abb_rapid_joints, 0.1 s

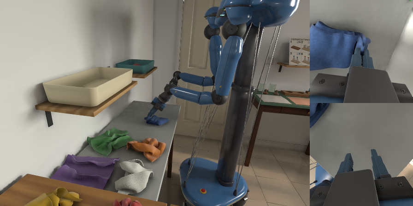R joints 17 -20 118 28 -79 -57, 399 -205 90, 43 36 -83, 64 -77 0, 44. L joints -28 -3 97 -17 -65 113, 504 55 60, 56 0 -83, 82 -14 56, 7. Torso joints 757. Base. Camera 433 1207 577, 3 -94 -35, -100 -5 2
T_ROB_R: MoveAbsJ [17.0,-19.5,117.8,28.3,-79.4,-57.4], vmax, fine, tool0;
T_ROB_R: g_MoveTo 43.8;
T_ROB_L: MoveAbsJ [-28.4,-2.9,97.4,-17.4,-64.6,113.5], vmax, fine, tool0;
T_ROB_L: g_MoveTo 6.9;
Set_torso [756.6];
Set_base [0.0,0.0,0.0];

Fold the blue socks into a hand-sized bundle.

T_ROB_L: MoveAbsJ [-29.6,-6.5,99.2,-20.0,-60.0,116.6], vmax, fine, tool0;
Set_base [0.0,-0.1,0.0];
